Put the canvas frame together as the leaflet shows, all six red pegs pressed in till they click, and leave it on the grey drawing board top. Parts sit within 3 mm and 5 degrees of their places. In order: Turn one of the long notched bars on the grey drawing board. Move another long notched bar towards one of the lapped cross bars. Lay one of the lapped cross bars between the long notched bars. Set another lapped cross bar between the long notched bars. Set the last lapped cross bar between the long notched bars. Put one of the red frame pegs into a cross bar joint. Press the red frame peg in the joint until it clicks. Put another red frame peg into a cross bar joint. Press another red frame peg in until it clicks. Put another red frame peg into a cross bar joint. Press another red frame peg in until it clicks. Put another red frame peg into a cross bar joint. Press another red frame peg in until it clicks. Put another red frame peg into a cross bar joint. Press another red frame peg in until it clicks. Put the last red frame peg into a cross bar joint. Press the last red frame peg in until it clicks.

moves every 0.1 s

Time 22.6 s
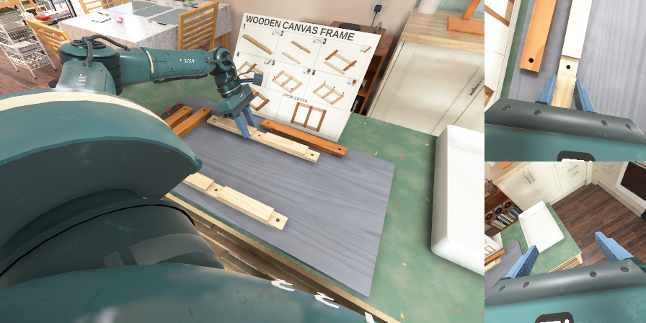C546 R622515220557565550562505422110e585520129 L507612391540589477449501414033e437545349 E551546

hold
hold
hold
L500503499499500500500
L499505498
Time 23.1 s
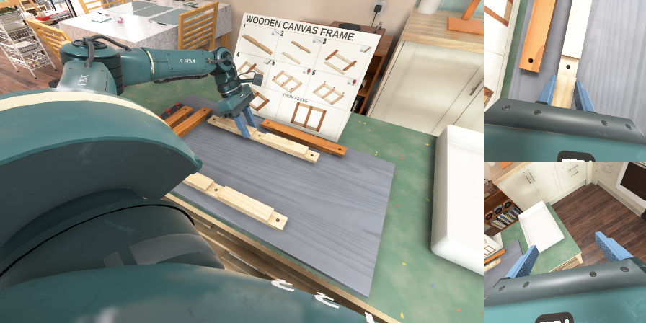C546 R622515220557565550562505422110e585520129 L507612391540589476448500414033e437545349 E551546

L499505498
L499503499
hold
L500501500
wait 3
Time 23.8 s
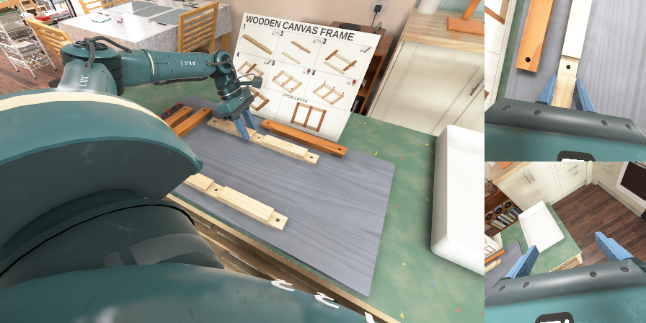C546 R622515220557565550562505422110e585520129 L506614391540589476448500414033e437546349 E551546

L500501500499500500513
hold
hold
hold
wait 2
